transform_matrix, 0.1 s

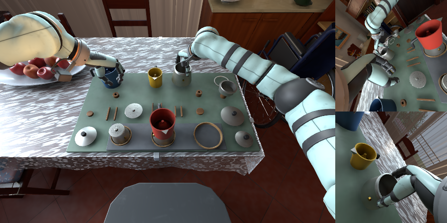R 658 -65 866, 0 0 -100, 89 46 0, 71, tips 12 -2 105, 18 82 106, 3 83 105. L 483 174 969, -1 0 -100, -50 86 1, 15, tips 12 -26 104, 18 -53 105, 4 -53 105. Head 0 49. Camera 156 1 1318, 52 0 -85, 0 -100 0
right matrix: -0.462 0.887 -0.001 0.658 0.887 0.462 0.000 -0.065 0.001 -0.001 -1.000 0.866; gripper: 0.071; thumb: 0.012 -0.002 0.105; index: 0.018 0.082 0.106; middle: 0.003 0.083 0.105
left matrix: -0.865 -0.502 -0.005 0.483 -0.503 0.865 0.004 0.174 0.002 0.006 -1.000 0.969; gripper: 0.015; thumb: 0.012 -0.026 0.104; index: 0.018 -0.053 0.105; middle: 0.004 -0.053 0.105
head: 0.001 0.856

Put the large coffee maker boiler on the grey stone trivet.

right matrix: -0.580 0.815 0.003 0.621 0.815 0.580 -0.001 -0.077 -0.002 0.002 -1.000 0.890; gripper: 0.057; thumb: 0.012 0.030 0.104; index: 0.017 0.062 0.107; middle: 0.003 0.072 0.105
left matrix: -0.864 -0.503 -0.004 0.482 -0.503 0.864 0.005 0.174 0.001 0.006 -1.000 0.970
